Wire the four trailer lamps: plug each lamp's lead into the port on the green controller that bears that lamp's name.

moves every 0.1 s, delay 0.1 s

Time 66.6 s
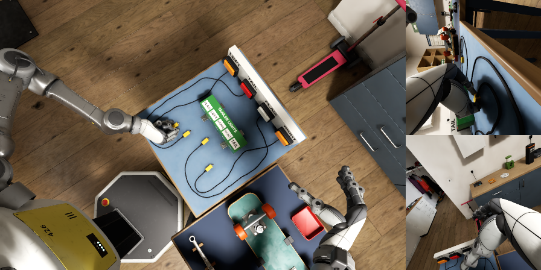C581 R564639247473554580596517521104t509490633i525612635m507613635r489613631e548663133 L472747296563561548439500579010t516468634i517431635m507453580r489456571e353689330

Lt502476492i503523492m500500496r500500497
Lt502474490i504525490
Lt502474489i505524488m500500497r500500497
Lt502473489i505525488m500500497r500500497
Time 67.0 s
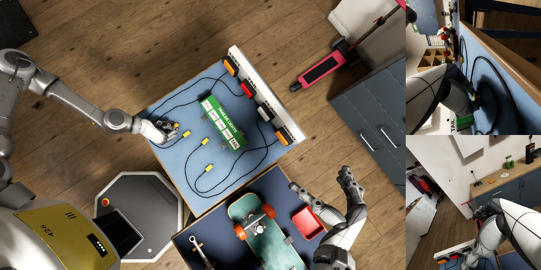C581 R564639247473554580596517521104t509490633i525612635m507613635r489613631e548663133 L472747296563561548439500579000t517462632i517438633m507453576r489457568e353689330

Lt502472488i505527487m500500497r500500497
Lt503471487m500500497r500499497
Lt503470486i505528486m500500497r500499497
L499499500t503470486i505529485m500500497r500499497
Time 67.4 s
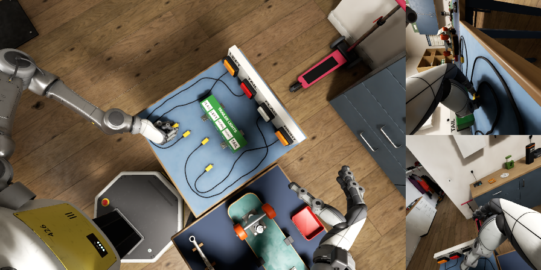C581 R564639247473554580596517521104t509490633i525612635m507613635r489613631e548663133 L472747296563561548439500579000t517461632i518438634m507453573r489456564e353689330

L502494500t503469485i505530484m500500497r500499497
L506487500500501500500t503469485i505531484m500500497
L514481499t503469485m500499498r500499499
L523479499500502500500t503469485r500498499
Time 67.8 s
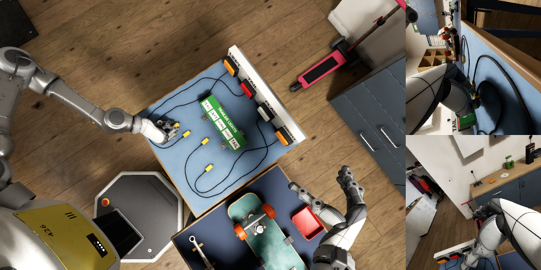C581 R564639247473554580596517521104t509490633i525612635m507613635r489613631e548663133 L474744296563561548439500580000t517461632i518438634m507452569r489455561e357686332

L534483498t503469485m500499499
L542490498500502500500t503469485e545492508
L541496499500503500500t503469485e543496504
L534499500t503469485e534498501
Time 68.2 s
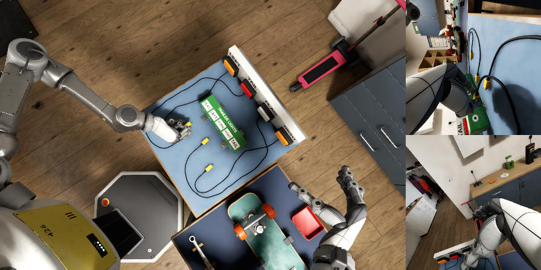C581 R564639247473554580596517521104t509490633i525612635m507613635r489613631e548662133 L490738296564561546442500581000t517461632i518438634m507451568r489453560e374682336

L524500502500501499500t503469485e524500499
L516500503500501499500t503469485e516500499
L508501503t503469485
Lt503469485
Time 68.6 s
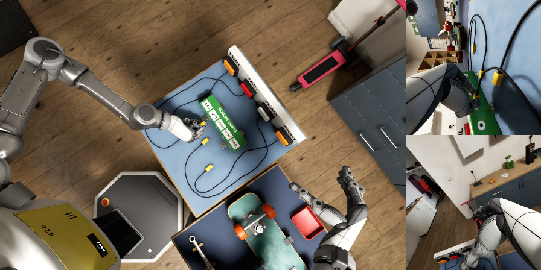C581 R564639247473554580596517521104t509490633i525612635m507613635r489613631e548662133 L500739297565561545443500582000t517461632i518438634m507451568r489453560e381682335

Lt503469485
Lt503469485
Lt503469485
Lt503469485
L498498500t504469485
L497498500t504469485
